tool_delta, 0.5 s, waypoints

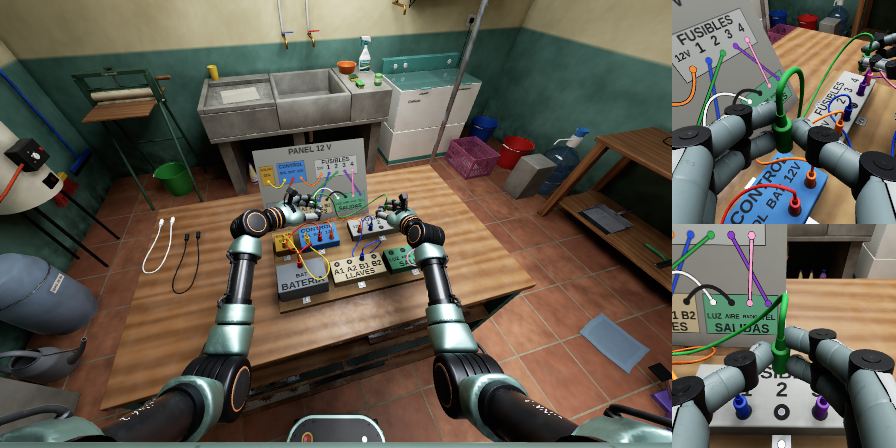R 173 581 601, -24 40 89, 96 -5 28, 5, tips 0 -15 145, 12 7 146, -12 8 147. L -63 522 547, 60 38 71, 74 9 -67, 6, tips 0 12 144, 12 -11 146, -12 -12 146. Base. Head 0 48. Camera 747, 0 74 67, 100 0 0

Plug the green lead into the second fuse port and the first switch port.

R470499509499500500495t500512495i500490495m500489495 L482502505500500500494t500483492i500515493m500514494 B500500500
